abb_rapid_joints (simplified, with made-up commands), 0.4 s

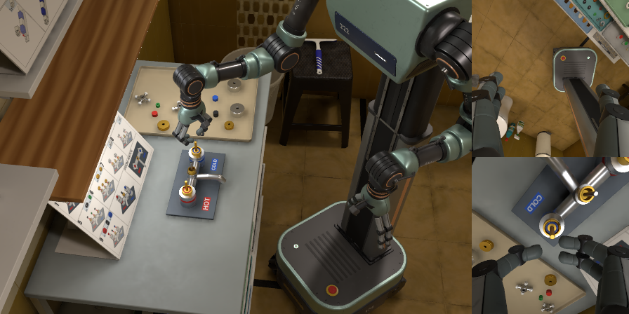R joints 13 6 90 6 -102 -7, 486 -277 973, 0 0 -100, 99 13 0, 20, tips 0 -19 130, 12 18 130, -12 18 130. L joints -32 6 130 7 -98 91, 242 249 967, -1 -2 -100, -7 -100 2, 126, tips 0 75 145, 12 -74 147, -12 -74 147. Torso joints 924. Base. Camera 996 778 2244, -34 -55 -76, -84 54 -1
T_ROB_R: MoveAbsJ [12.7,6.4,89.7,6.4,-102.1,-7.4], v10, fine, tool0;
T_ROB_R: g_MoveTo 19.8;
T_ROB_R: Set_thumb [0.0,-18.9,129.5];
T_ROB_R: Set_index [11.5,18.2,130.4];
T_ROB_R: Set_middle [-11.5,17.8,130.3];
T_ROB_L: MoveAbsJ [-31.9,6.4,130.1,6.6,-98.3,90.6], v10, fine, tool0;
T_ROB_L: g_MoveTo 126.1;
T_ROB_L: Set_thumb [0.0,75.1,145.4];
T_ROB_L: Set_index [11.5,-74.1,146.5];
T_ROB_L: Set_middle [-11.5,-74.1,146.5];
Set_torso [924.1];
Set_base [0.0,0.0,0.0];

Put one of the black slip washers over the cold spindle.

T_ROB_R: MoveAbsJ [2.6,20.0,95.2,20.0,-97.4,20.8], v300, fine, tool0;
T_ROB_R: Set_thumb [0.0,-19.0,129.5];
T_ROB_R: Set_index [11.5,18.3,130.3];
T_ROB_R: Set_middle [-11.5,17.9,130.2];
T_ROB_L: MoveAbsJ [-31.8,6.4,130.0,6.6,-98.4,90.6], v10, fine, tool0;
Set_base [-0.1,-0.1,0.0];
